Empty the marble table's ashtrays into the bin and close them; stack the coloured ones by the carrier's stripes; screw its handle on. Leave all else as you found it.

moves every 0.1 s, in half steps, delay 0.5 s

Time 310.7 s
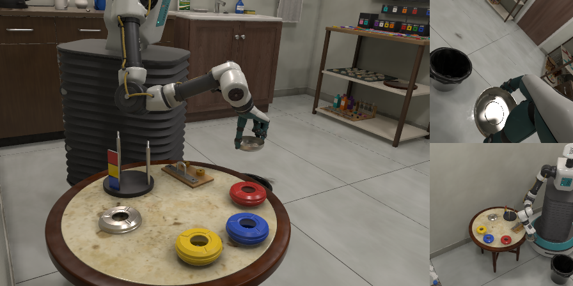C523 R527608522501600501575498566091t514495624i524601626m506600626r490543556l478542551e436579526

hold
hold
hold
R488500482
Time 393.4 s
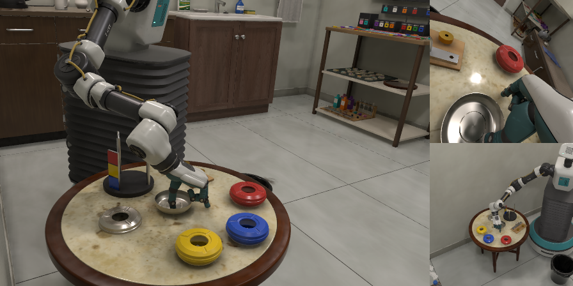C523 R487626453504600501596496529051t515501624i515590628m507544574r490540566l479539560e407556497

Ri500504498
Ri500504498
Ri500504498
Ri500504498
Ri500504498
Ri500504498
Ri500505498
Ri500505498
Ri500505498
Ri500504498
Ri500504498
Ri500504498
Ri500504498
Ri500504498
Ri500504498
Ri500505498
Ri500505498
Ri500505498
Ri500504498
Ri500504498
Ri500504498
Ri500504498
Ri500504498
Ri500504498
Ri500504498
Ri500505498
Rt499500500i499505498
Ri499505498
Ri500504498
Ri500504498
Ri500504498
Ri500504498
Rt501500500i500504498
Ri500504498
Ri500505498
Ri500505498
Ri500505498
Ri500504498
Ri500504498
Ri500504498
Rt501500500i500504498
Ri500504498
Ri500504498
Ri500504498
Ri500505498
Ri500505498
Ri500505498
Ri500504498
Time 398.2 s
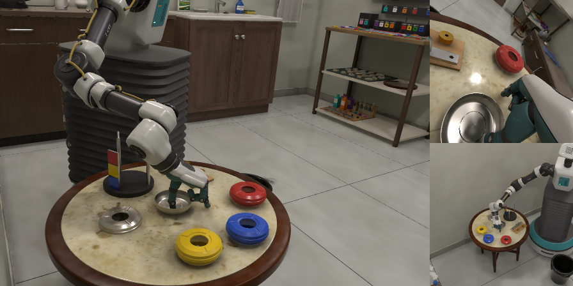C523 R487626453504600501596496529051t515501624i515590628m507544574r490540566l479539560e407556497

Ri500504498
Ri500504498
Ri500504498
Ri500504498
Ri500504498
Ri500504498
Ri500505498
Ri500505498
Ri500505498
Ri500504498
Ri500504498
Ri500504498
Ri500504498
Ri500504498
Rt501501501i500504498
Ri500505498
Ri500505498
Ri500505498
Rt501500500i500504498
Ri500504498
Rt501500499i500504498
Ri500504498
Ri500504498
Ri500504498
Ri500504498
Ri500505498
Ri500505498
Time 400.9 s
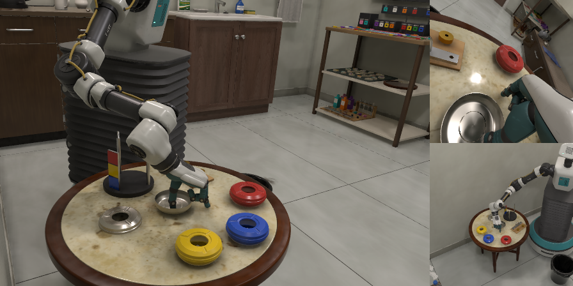C523 R487626453504600501596496529051t516501625i515591628m507544574r490540566l479539560e407556497

Ri500505498
Ri500504498
Ri500504498
Ri500504498
Ri500504498
Ri500504498
Ri500504498
Rt500500501i500505498
Ri500505498
Ri500505498
Ri500504498
Ri500504498
Ri500504498
Rt500500499i500504498
Ri500504498
Rt499500499i499504498
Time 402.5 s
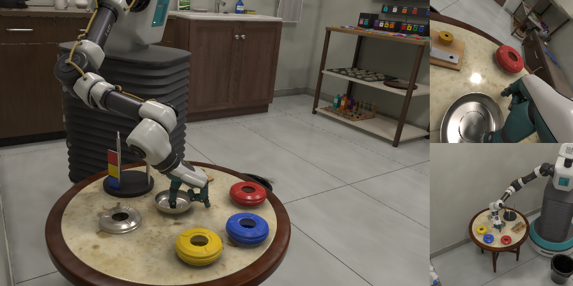C523 R487626453504600501596496529051t516501625i515591628m507544574r490540566l479539560e407556497

R500494502i499504498
R498490504500496500500i500505498
R496490508500482500500i500505498
R496492512500468500500i500505498
R494494516500462500500i500504498
R492496516498462500500i500504498
R490496516498462500500i500504498
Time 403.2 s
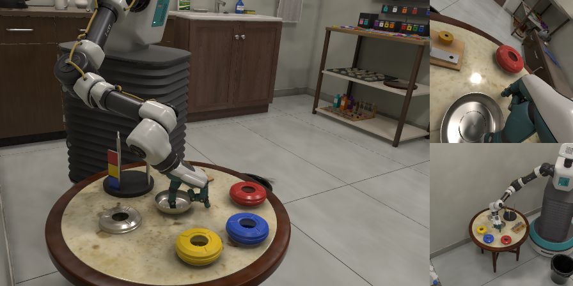C523 R487626453504600501596496529051t516501624i515590628m507544574r490540566l479539560e407556497

R490496514500462500500i500504498
R490496514500462502500i500504498
R490496512500462502500i500504498
R488496512500462502500i500505498
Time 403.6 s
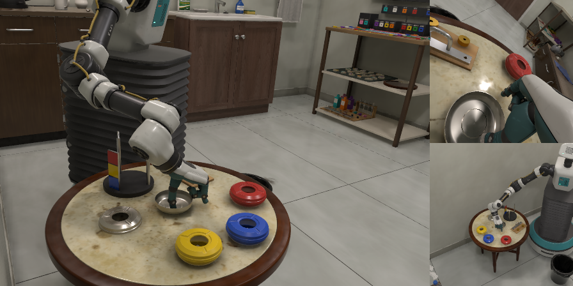C523 R486625456504600502587496549051t515501624i515591628m507544574r490540566l479539560e411556496

R488496512500462500500i500505498
R486494510498462500500i500505498
R486494510498462500500i500504498
R486496510500462502500i500504498
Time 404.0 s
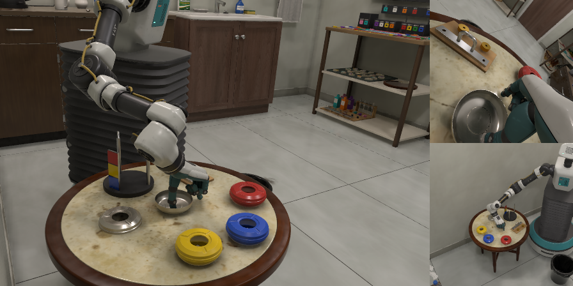C523 R484625458503600502570497571051t515501624i515590628m507544574r490540566l479539560e417557496

R486496508500464502500i500504498
R486496506500464502500i500504498
R486496506498466500500i500504498
R492498506i500504498
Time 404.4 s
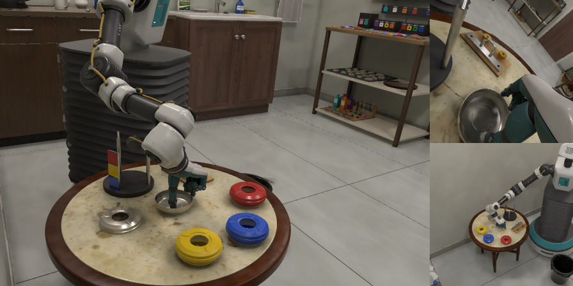C523 R481625460502600502548497588051t515501624i515591628m507544574r490540566l479539560e424557497

R494500504i500504498
R498500502500500502500i500504498
R498500502i500505497
hold
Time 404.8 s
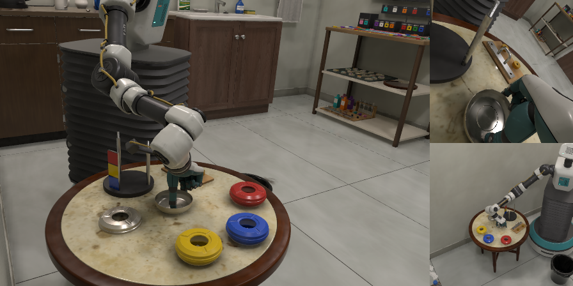C523 R479625461501600503526497596051t515501624i515590628m507544574r490540566l479539560e431558498

Ri500500498
hold
hold
R500496506t500504501i500497500
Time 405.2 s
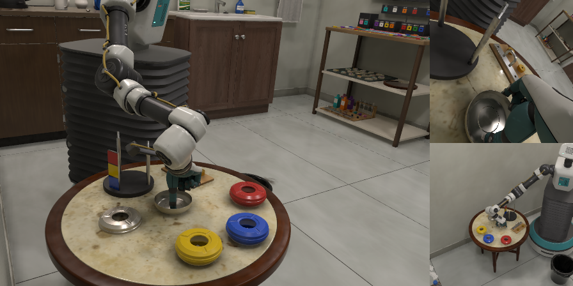C523 R478626461500600503518497598051t515501624i515590628m507544574r490540566l479539560e433558498

R500496508t500507500i500495500
R500496508i500495500
R498496508i500495500
R500496508t500502500i500498500
R500496508t500509500i500491500m500500498r500500499l500500499
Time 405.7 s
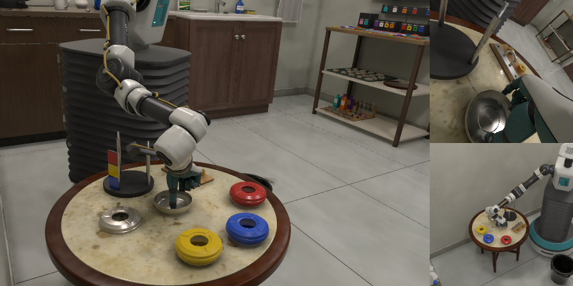C523 R478626461500600503518497598051t515502624i515592625m507544574r490540566l479539560e434558498

R500496510t500504500i500496500m500500499r500501500l500501500
Rt501513500i501488500m500500498r500501498l500501498
R498496506t500499500i500501500m500500501r500500501l500500501
hold
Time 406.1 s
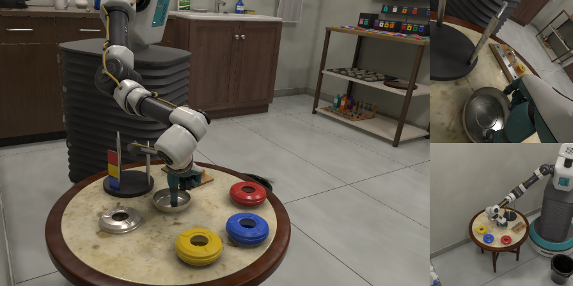C523 R478626462500600502518498598043t515507624i515587625m507544574r490540566l479539560e433559499

Rt500495500i500505500
Rt500496500
Ri500501500
hold
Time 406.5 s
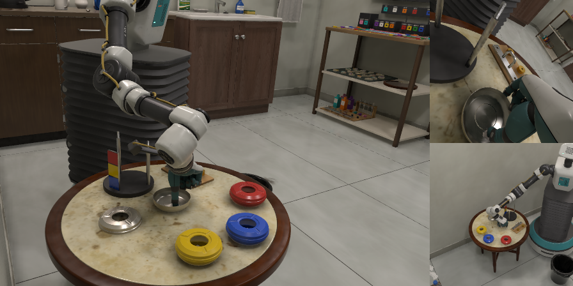C523 R478626463500600502518498598036t515512624i515582625m507544573r490541565l479540559e432559499

Rt501498500i500499500
hold
Rt501494500i500504500
R498484502t500484500i500513500
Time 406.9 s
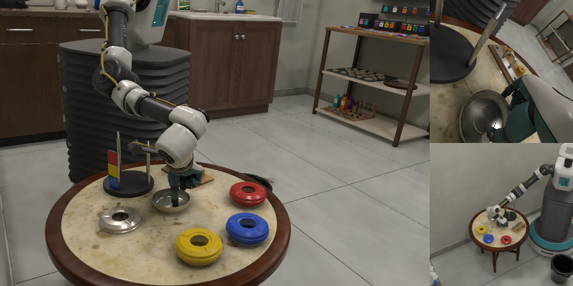C523 R478626464500600502518498598039t515510624i515584626m507544574r490540566l478539560e431559499

R498470502t500483499
R496460498500510500500t500491499
R492462496500520500500t500501500
R488470492498530500500
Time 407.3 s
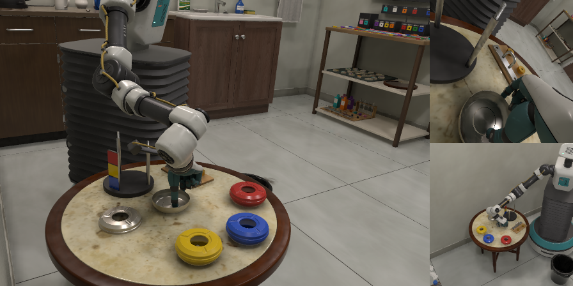C523 R478626464500600503518498598040t515508624i515584626m507544574r490540566l478539560e431559499

R486480490500534498500
R486484490500536498500
R486486490500536500500
R488486492500534500500
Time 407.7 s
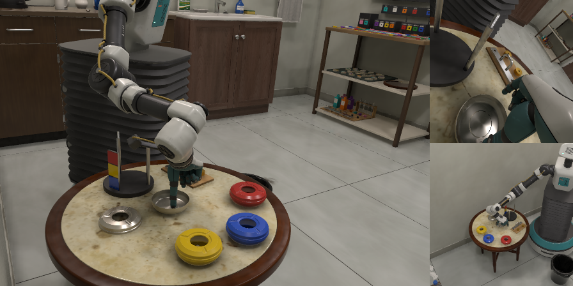C523 R478622463500600503520498598062t515493624i515596626m507544574r490540566l478539560e428558498

R490488492500530498500
R492490496500518498500
R496494500
R500496502500502500500
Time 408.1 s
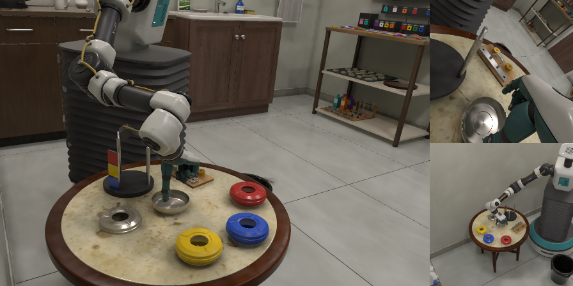C523 R476617461501600502542498591059t515496624i515597626m507544574r490540566l478539560e416554494

hold
hold
hold
Rt500499500i502502500m499500508
